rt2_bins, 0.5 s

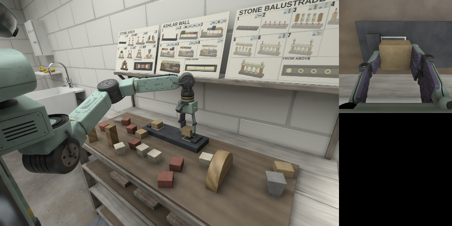R 773 -119 104, 0 0 -100, 1 100 0, 54. Base. Camera 136 -551 498, 70 61 -37, 63 -77 -7

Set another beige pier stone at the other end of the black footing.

0 128 124 113 128 128 128 155 128 128 128
